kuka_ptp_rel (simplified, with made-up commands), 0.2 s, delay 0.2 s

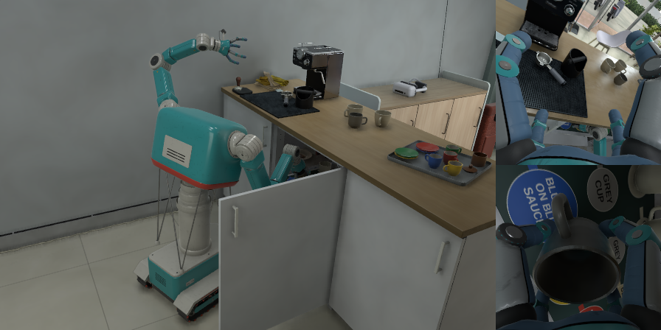R joints 32 6 1 111 3 -93 85, 567 -240 555, 57 4 -82, 22 -97 10, 61, tips 0 -38 123, 36 0 123, 0 36 123, -38 0 123. L joints 151 85 -79 111 -88 55 33, 492 163 1166, 84 -48 -25, 10 -31 95, 120, tips 0 67 123, 66 0 123, 0 -66 123, -67 0 123. Torso joints 153. Base. Camera -1213 -1448 1618, 67 60 -43, 68 -73 3

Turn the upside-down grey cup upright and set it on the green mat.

R: PTP_REL {A1 -0.05, A2 0.00, A3 0.01, A4 0.13, A5 0.01, A6 -0.04, A7 0.00}
R: GRIP(46.1)
L: PTP_REL {A1 0.09, A2 0.00, A3 0.04, A4 0.05, A5 0.00, A6 0.08, A7 0.06}
L: GRIP(119.9)
SET_base({forward 22.9, left -0.6, turn_left 0.69})
